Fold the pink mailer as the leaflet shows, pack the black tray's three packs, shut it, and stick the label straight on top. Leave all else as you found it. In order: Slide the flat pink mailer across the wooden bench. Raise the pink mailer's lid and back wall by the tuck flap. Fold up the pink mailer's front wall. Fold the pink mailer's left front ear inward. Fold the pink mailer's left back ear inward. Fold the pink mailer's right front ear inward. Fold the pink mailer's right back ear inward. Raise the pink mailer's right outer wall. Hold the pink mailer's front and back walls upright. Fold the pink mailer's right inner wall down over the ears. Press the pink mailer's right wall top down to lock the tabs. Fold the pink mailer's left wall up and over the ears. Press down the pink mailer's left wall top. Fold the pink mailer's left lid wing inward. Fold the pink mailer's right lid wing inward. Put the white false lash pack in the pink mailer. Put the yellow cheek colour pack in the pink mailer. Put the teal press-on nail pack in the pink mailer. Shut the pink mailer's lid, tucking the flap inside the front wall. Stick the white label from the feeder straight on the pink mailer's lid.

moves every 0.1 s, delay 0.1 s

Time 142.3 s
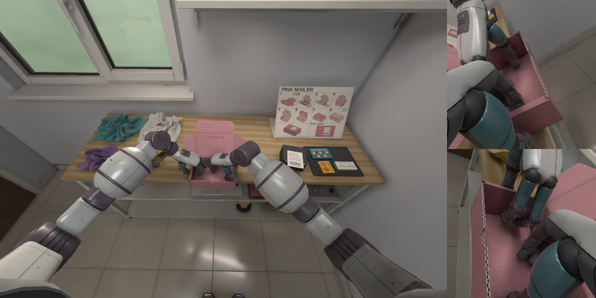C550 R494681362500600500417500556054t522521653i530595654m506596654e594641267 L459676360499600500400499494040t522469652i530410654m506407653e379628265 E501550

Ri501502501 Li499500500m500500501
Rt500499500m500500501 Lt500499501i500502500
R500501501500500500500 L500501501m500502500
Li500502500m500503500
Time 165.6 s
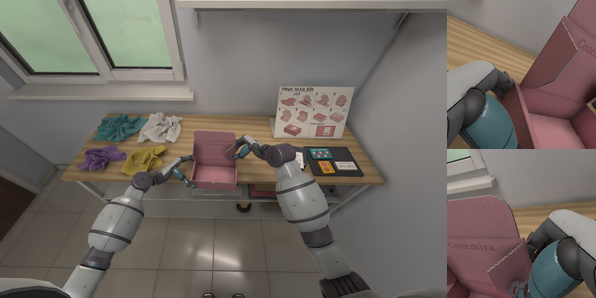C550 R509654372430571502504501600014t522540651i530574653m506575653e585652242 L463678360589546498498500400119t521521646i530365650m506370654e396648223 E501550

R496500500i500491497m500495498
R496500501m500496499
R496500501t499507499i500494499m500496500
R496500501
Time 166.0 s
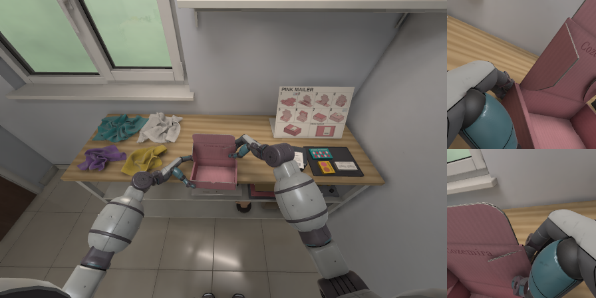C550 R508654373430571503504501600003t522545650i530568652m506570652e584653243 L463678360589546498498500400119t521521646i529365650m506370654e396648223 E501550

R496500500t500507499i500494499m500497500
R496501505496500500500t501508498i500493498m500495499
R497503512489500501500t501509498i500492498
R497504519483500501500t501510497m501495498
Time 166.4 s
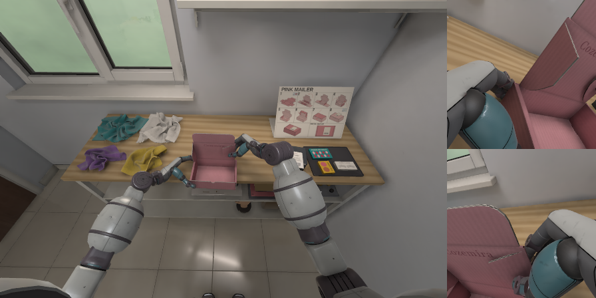C550 R507653374430571500504504600002t521545651i530567653m506568653e583653245 L462678361589546499498500400119t521521646i529364650m506370654e396648223 E501550

R498506520481500501500t501511497i499492498
R498507519481500501500m500495499 Li501515505
R498509517482500501500
R498511516481500500500
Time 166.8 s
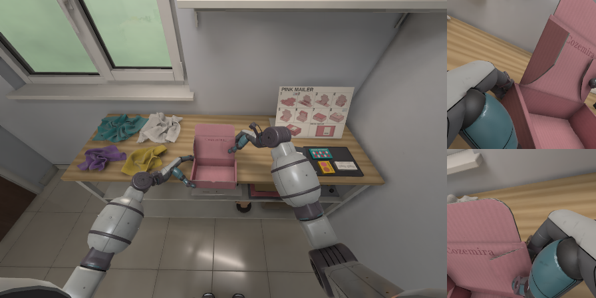C550 R507655381428567482504530595001t521545652i529566653m506567653e581649260 L462678361588547500499500400119t522521647i529364650m506371654e396648223 E501550

R498513515481500500500
R498514513481500500500
R498516512482500500500
R498514509486500500500
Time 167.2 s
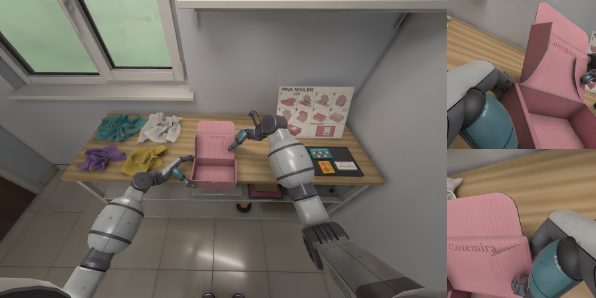C550 R508658387428559464504555584001t522545652i529567654m506565653e578643274 L462678361588547500499500400119t522521647i529364650m506370654e396648223 E501550

Rt499512496i500490496m501499499 Lt497491502i501516505m500506501
R497504499498500499500
hold
R497503499
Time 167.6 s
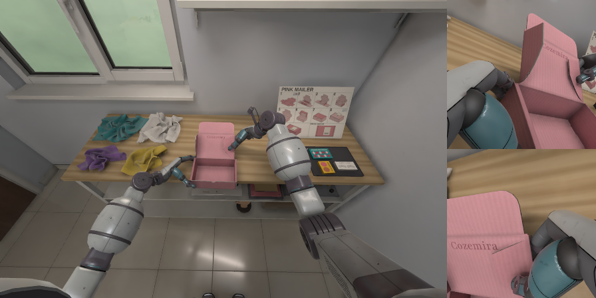C550 R508660388428555459504563578001t522545652i530568654m506565653e575640281 L462678361588547500499500400119t522521647i530364650m506370654e396648222 E501550

hold
R497501497504499500500t499506499i500495498m500499500
R497497491510499500500t500501500i500500501m500500501
R496494487515500499500t500499500i500501500m500501500 Lt496491502
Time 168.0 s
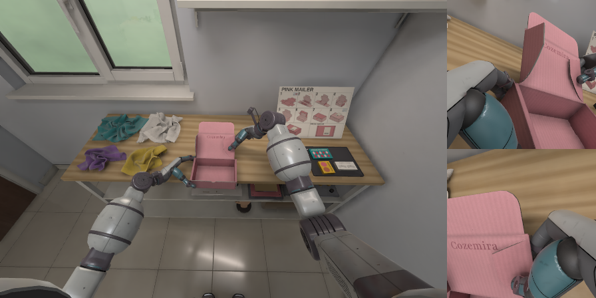C550 R508660388428557461504560580002t522544652i530568654m506565653e576640280 L462678361588547500500500400119t522521646i530364650m506370654e396648222 E501550

R496494485517500499500
R497492486518500499500t500499499i500501499m500501499
R499492487518500500500m500502500
R499492486517500500500t500496500i500505500m500506500
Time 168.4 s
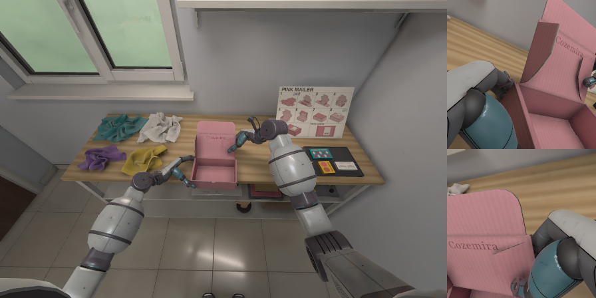C550 R507657382429566476504539592006t522542652i530569654m506567653e579646268 L463678361589546499499500400119t521521647i530364650m506370654e396648222 E501550

R499491486517500500500t500490501i500511501m500516501
R500493489513500500500t500484501i500516500m500517501
R503497493506500500500t500481501i500518500m500515501
R505499498t500480500i500513500m499511501
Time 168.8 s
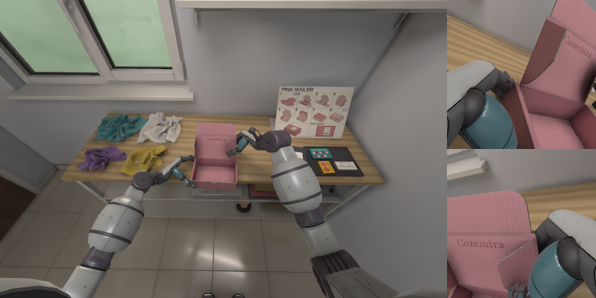C550 R507654378429570490504519598034t521529653i530583654m506583654e582650256 L463678361589546498498500400119t520521647i530364650m506370654e396648223 E501550

R506501499t501481499i500510500m499511500
R509501497t501482498i500509500m500511500
R515500495t500491500i500508500m500509500
R522498494t499502501
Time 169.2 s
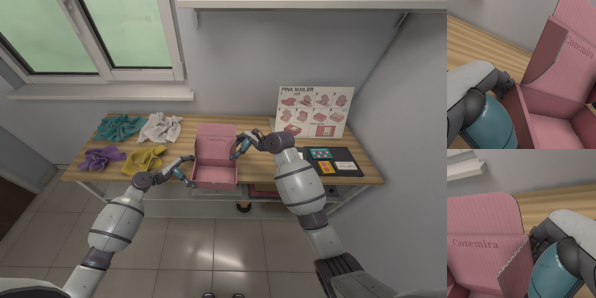C550 R510654377429570490504518598071t522505652i530598654m506597654e584650254 L463678360589546498498500400119t520521646i530364650m506370654e396648223 E501550

R528497493t499508501
R535495490501499498500t500508501m500501500
R543493486503499495500t500506500 Lt499492502
R543491483504499491500
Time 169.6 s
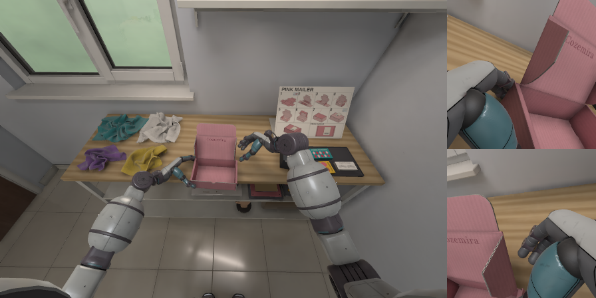C550 R523652373431572491504517598068t521512653i530601654m506601654e592648250 L463678360589546498498500400119t520521646i530364650m506370654e396648223 E501550

R535490483506499486500
R529490485507498483500t500501500e525491489 L500501504
R530491486507498482500 L500501513500499500500
R537494490505498484500 L500501520
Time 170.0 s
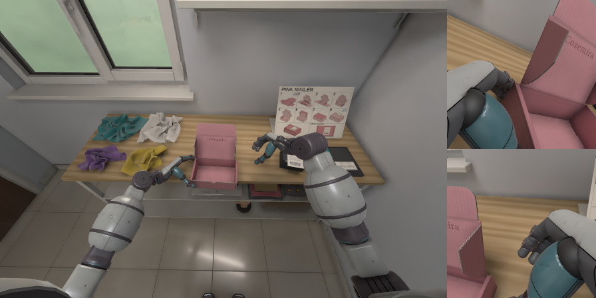C550 R539648367447585497505506600066t521514653i530601654m506601654e604645243 L463678362589546498498500400119t521521646i530364650m506370654e396648224 E501550

R546496495503498487500 L501501522500499501500
R552497500502499490500 L501501522500498501500
R554499503501499492500 L500501522
R554500504500499493500 L500501522500498501500
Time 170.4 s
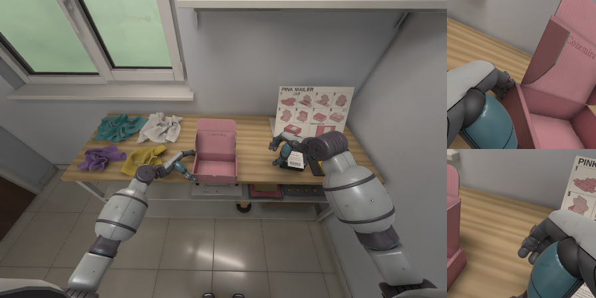C550 R559646366463593502504500600066t521514653i530601654m506601654e617638239 L463678371589546500500500400119t521521647i531365650m506370654e398649231 E501550

R554500506499499494500 L500501522500498501500t499491502i499514504
R553500506499500495500 L500501517
R554500506499500495500
R554500506500500494500 L500501502500499500500
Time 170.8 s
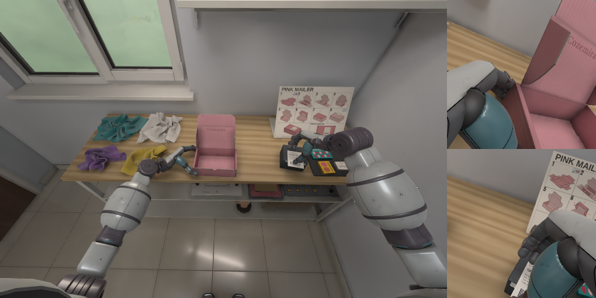C550 R582647368471596500503501600066t521514653i530601654m506601654e629630237 L463678378588547501501500400119t521521647i530366650m506370654e400648238 E501550

R553499506500500494500
R553500505500500494500
R554500506500500494500e516484498
R554500506500500494500e514485499
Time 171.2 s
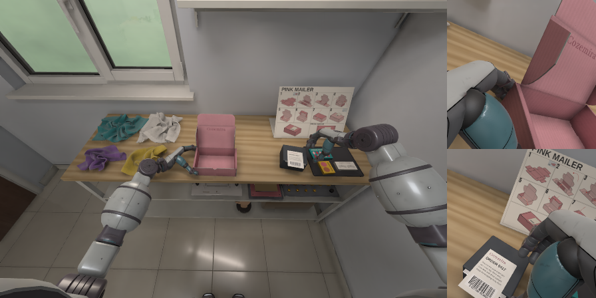C550 R605646371479598500503500600066t521514653i530601654m506601654e638622236 L463678379589547501501500400119t521521647i530366650m506370654e401649239 E501550

R554500506500499494500e514484500
R554500505500499494500
R553500505499500494500
R553500506499500493500
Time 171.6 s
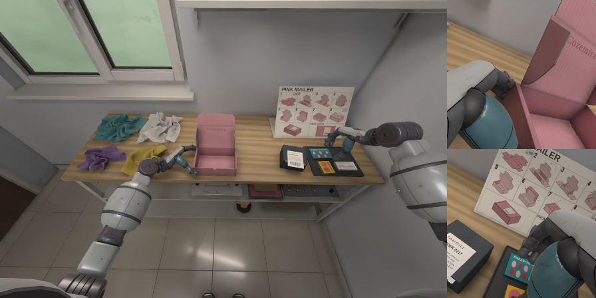C550 R628646373487599500502500600066t521514653i530601654m506601654e644615236 L463678379588547501502500400119t521521647i530365650m506370654e401649239 E501550

R553500506500500494500
R553502505500500494500
R553506505500500494500
R547515505500500494500
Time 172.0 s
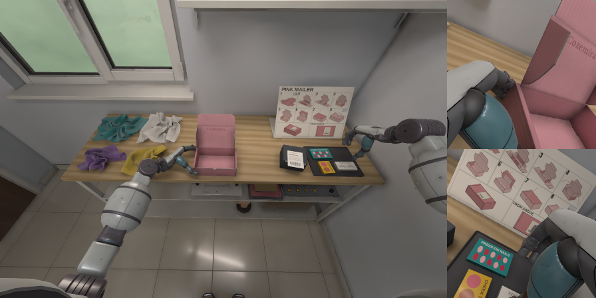C550 R651647376495600499502501600066t521514653i530601654m506601654e649608238 L463678379588547502502500400119t521521647i530365650m506370654e401649239 E501550

R536531503500500495500
R522544502
R509552501
R501543500
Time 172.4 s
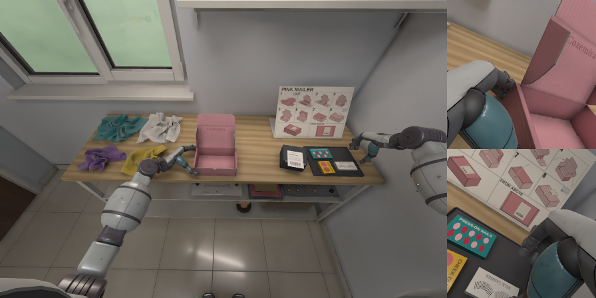C550 R664660377500600499502501600066t521514653i530601654m506601654e648608240 L463678379588547502502500400119t521521647i530365650m506370654e401649239 E501550

R499523499
R499506500
R499500500
hold
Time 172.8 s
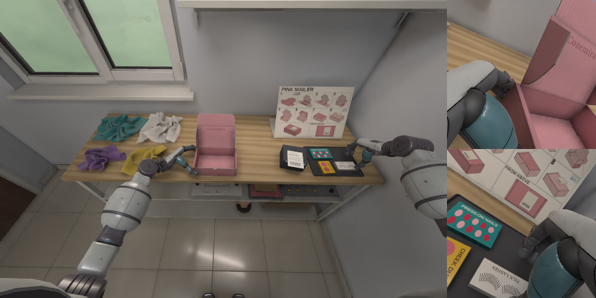C550 R664669377500600499502501600066t521514653i530601654m506601654e645612240 L463678379588547502502500400119t522521647i530365650m506370654e401649239 E501550

hold
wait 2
R501499500
hold
hold
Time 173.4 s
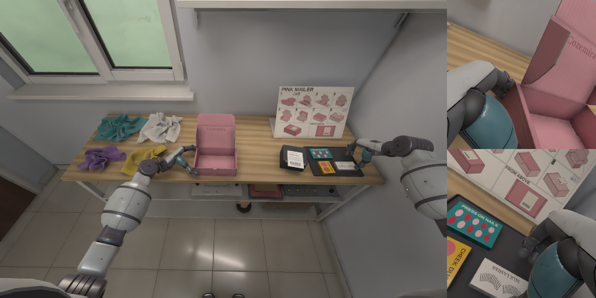C550 R665669377500600499502501600066t521514653i530601654m506601654e645612240 L463678379589547502502500400119t522521647i530365650m506370654e401649239 E501550

hold
R499501500
R498503500
R498504500
R498505500
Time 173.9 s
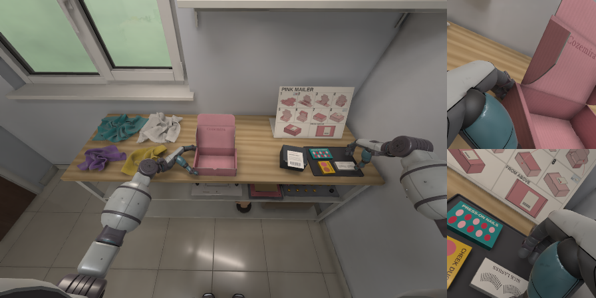C550 R664669377500600499502501600066t521514653i530601654m506601654e645612240 L463678379588547502502500400119t522521647i530365650m506370654e401649239 E501550

R497505500
R497506500
R497506500
R497506500
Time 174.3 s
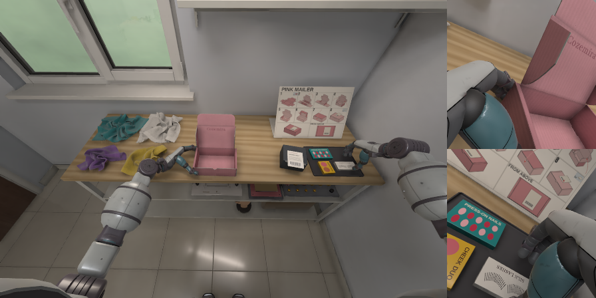C550 R663671377500600499502501600066t521514653i530601654m506601654e645613240 L463678379588547502502500400119t522521647i530365650m506370654e401649239 E501550

R497506500
R498505500
R498505500500499500500
R497505500
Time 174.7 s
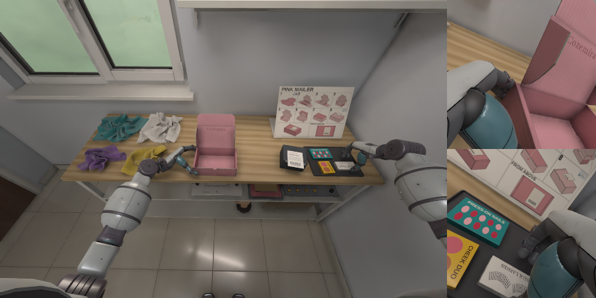C550 R662674377500600499502501600066t521514653i530601654m506601654e644614240 L463678379588547502502500400119t522521647i530365650m506370654e401649239 E501550

R498505500
R499506500
R500506500
R500506500
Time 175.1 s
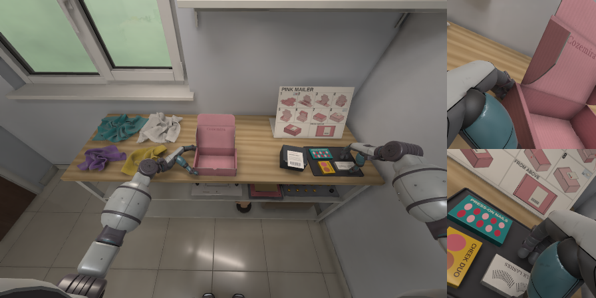C550 R661676377500600499501501600066t521514653i530601654m506601654e643615240 L463678379588547502502500400119t522521647i530365650m506370654e401649239 E501550

R500506500
R499506500
R500506500
R500506500 Lt497491502i499512504m500507500
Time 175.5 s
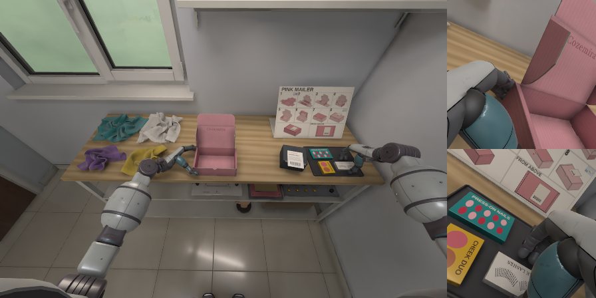C550 R661678377500600499501501600066t521514653i530601654m506601654e642616240 L463678379588547502502500400119t522521647i530365650m506370654e401649239 E501550

R500507500
R500506500
R500500500 L500500500
hold
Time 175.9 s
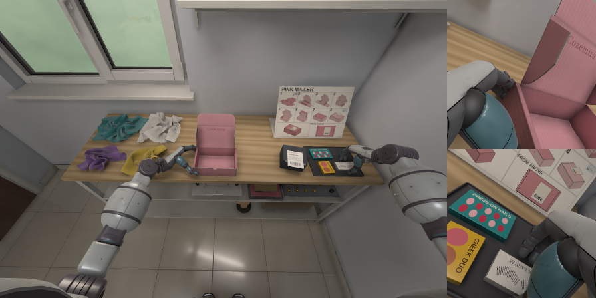C550 R662680377500600500501500600065t521514653i530601654m506601654e642617240 L463678379589546502502500400119t521521647i530364650m507370654e401649239 E501550

hold
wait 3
Rt500502500i500499500m500499500
Rt500505500i500495500m500495500
Rt500505500
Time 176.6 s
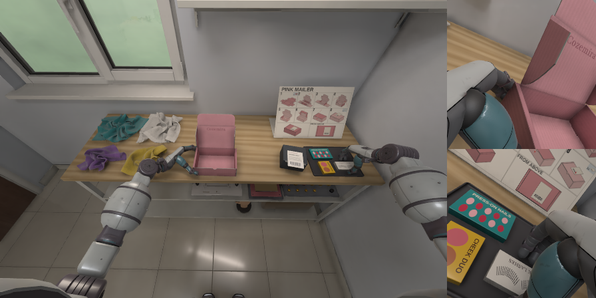C550 R661680377500600499501501600064t521515653i530600654m506600654e642617240 L463678378589547501502500400119t521521647i530364650m506370654e401649239 E501550

Rt500505500i500495500m500495500
R500500499501501500500t500504500i500495500m500495500
Rt500504500i500495500m500495500
R500500500500500500500t500504500i500495500m500495500
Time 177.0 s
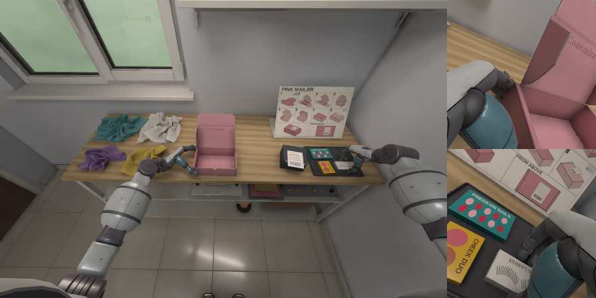C550 R661680377500600500502500600052t521521653i530594654m506593654e642617240 L463678378589546501502500400119t521521647i530364650m506370654e401649239 E501550

Rt500504500i500495500m500495500
Rt500499500i500496500m500499500
Rt500503500i500499500
Rt501510499i500496499m500498499
Rt501517497i500492498m500495498
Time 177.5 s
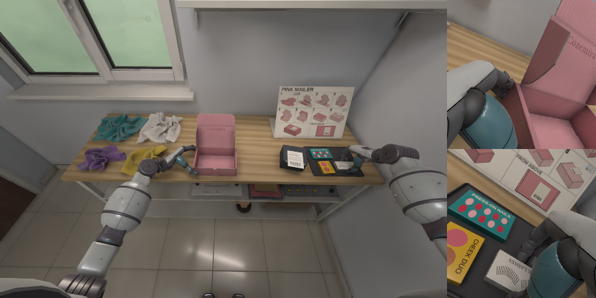C550 R661680377500600500502500600048t521522653i530589655m506590655e642617240 L463678378589546501502500400119t521521647i530364650m506370654e401649239 E501550

Rt501516497i500491498
Rt501517497i500489498m500493499
R500498500t501516497
R500485500
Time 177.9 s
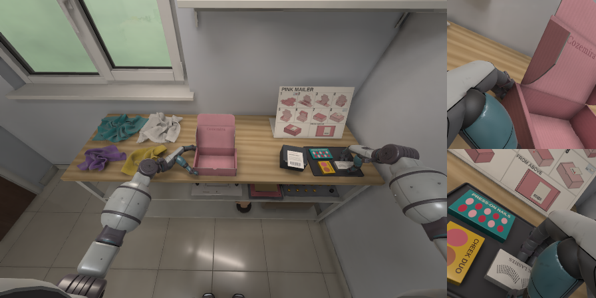C550 R661680377500600500502500600044t522525653i530589654m506590654e642617240 L463678378589546502502500400119t521521647i530364650m506370654e401649239 E501550

R500468500
R499453500
R495447499 Lt499491502
R481452498500498500500
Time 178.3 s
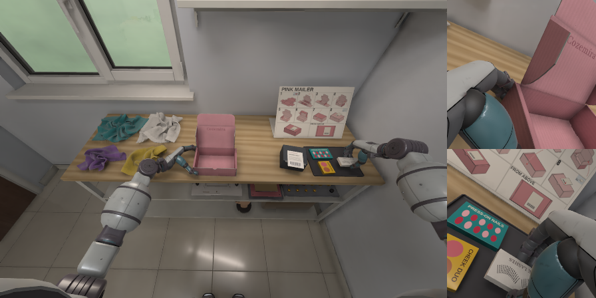C550 R661668377501600500501500600044t522525653i530589654m506589655e645613238 L463678378589546501502500400119t521521647i530364650m506370654e401649239 E501550

R466463497500495501500
R452480496499494501500
R445492496499493500500
R441501495500492500500
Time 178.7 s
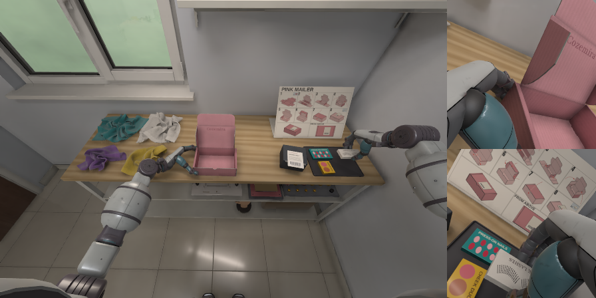C550 R649652376501600500496500600044t522525653i530589654m506589655e649609236 L463678379589546502502500400119t521521647i530364650m506370654e401649239 E501550

R442502495500492501500
R442502495500493501500
R442503495500493501500
R442502495499491501500
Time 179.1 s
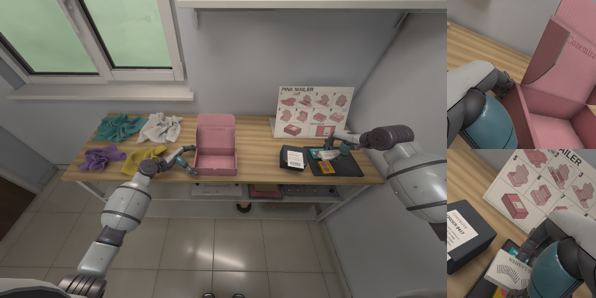C550 R624653373501600500485500599044t522525653i530589654m506589655e646613236 L463678378589547502502500400119t521521647i530364650m506370654e401649239 E501550

R442502495499490501500
R442502496500488501500
R443502495500485501500e488511511
R445501495500482501500e488509514
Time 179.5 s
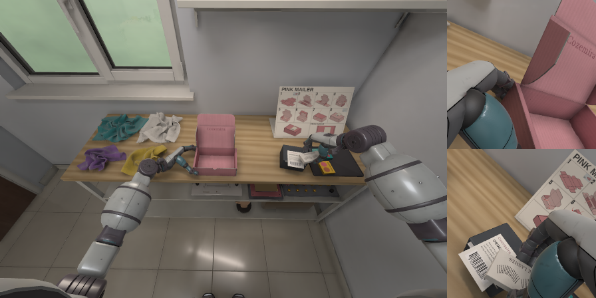C550 R600654371501600500472500596044t522525653i530589654m506589655e641618239 L463678378589546502502500400119t521521647i530364650m506370654e401649239 E501550

R446502495500480501500
R447501496500480501500
R447502496499480501500
R448501496499480500500
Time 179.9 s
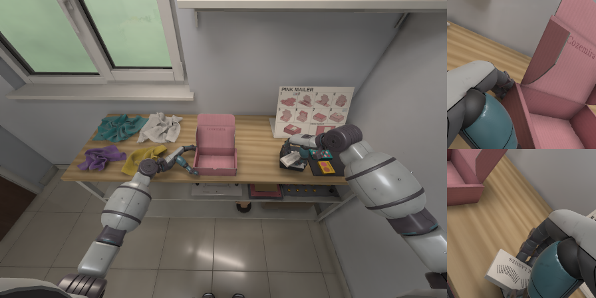C550 R577654368501600500447500585044t522525653i530589654m506589655e636621245 L463678379589547502502500400119t521521647i530364650m506370654e401649239 E501550

R448502495500480501500
R448502495500480501500 Li500512504m499507501
R447501496500480501500
R446501497500480501500e475510529
